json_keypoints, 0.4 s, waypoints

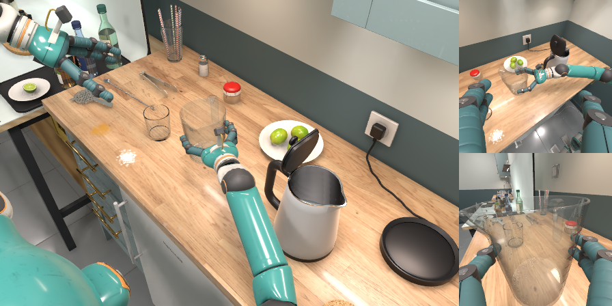R 584 215 152, 37 91 -18, 93 -38 3, 104, tips 0 -62 146, 12 60 147, -12 59 147. L 377 259 408, 66 -47 -58, -58 -81 0, 126, tips 0 75 146, 12 -74 146, -12 -74 147. Camera 89 -407 847, 49 53 -69, 73 -68 0
{"right": {"points": [539.2, 105.5, 173.9, 526.8, 237.9, 150.3, 641.6, 191.3, 154.2], "thumb": [0.0, -61.5, 146.0], "index": [11.5, 60.4, 146.7], "middle": [-11.5, 58.8, 146.9]}, "left": {"points": [297.6, 315.0, 478.1, 334.9, 199.1, 408.0, 419.6, 318.1, 408.5], "thumb": [0.0, 75.4, 145.7], "index": [11.5, -73.9, 146.4], "middle": [-11.5, -74.1, 146.6]}}

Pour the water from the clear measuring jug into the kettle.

{"right": {"points": [560.0, 117.9, 116.3, 547.5, 247.5, 95.7, 650.2, 211.8, 96.1], "thumb": [0.0, -45.1, 147.8], "index": [11.5, 48.6, 148.0], "middle": [-11.5, 48.2, 148.1]}, "left": {"points": [297.2, 315.1, 478.4, 334.4, 199.2, 408.3, 419.2, 318.2, 408.8], "thumb": [0.0, 75.0, 145.4], "index": [11.5, -73.9, 146.3], "middle": [-11.5, -73.6, 146.5]}}
